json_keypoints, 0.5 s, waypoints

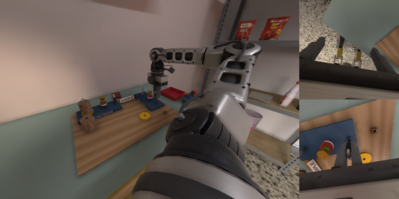R 257 -549 89, -1 0 -100, -87 49 1, 11. L 429 91 287, 0 0 -100, 0 -100 0, 110. Base. Head -65 30. Camera 79 -82 347, 37 -78 -50, -90 -43 0
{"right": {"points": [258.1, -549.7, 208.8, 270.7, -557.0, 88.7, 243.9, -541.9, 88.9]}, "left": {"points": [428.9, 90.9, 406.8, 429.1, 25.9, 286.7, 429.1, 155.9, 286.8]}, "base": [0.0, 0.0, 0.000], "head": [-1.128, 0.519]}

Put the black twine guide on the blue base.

{"right": {"points": [257.9, -549.8, 201.5, 266.1, -554.6, 81.4, 248.6, -544.9, 81.5]}, "left": {"points": [428.8, 91.0, 406.8, 428.9, 26.0, 286.8, 428.9, 156.0, 286.9]}, "base": [0.0, 0.0, 0.001]}
